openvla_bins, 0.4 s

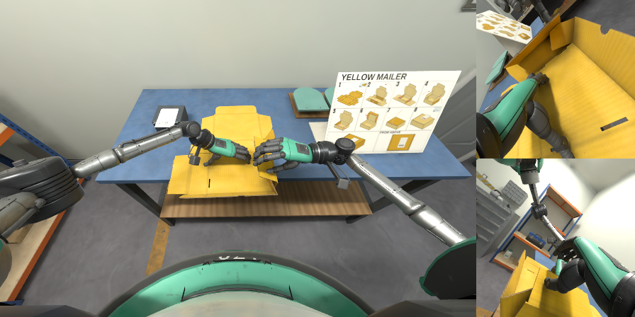R 79 24 517, -75 39 53, -66 -43 -62, 52, tips 15 15 125, 21 82 125, 4 82 125, -12 83 122, -27 85 109. L -42 25 676, 2 57 82, -100 7 -3, 96, tips 15 37 105, 21 -130 107, 4 -132 108, -13 -131 104, -30 -124 84. Base. Head -1 52. Camera 564, 0 -58 -82

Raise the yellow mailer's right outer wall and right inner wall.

173 118 125 129 145 115 143 128 126 128 128 128 128 128 128 128 128 128 128 128 128 128 128 128 128 128 128 128 255 128 128 128 128 128 128 128 129 128 128 128 128 128 128 128 128 128 128 128 128
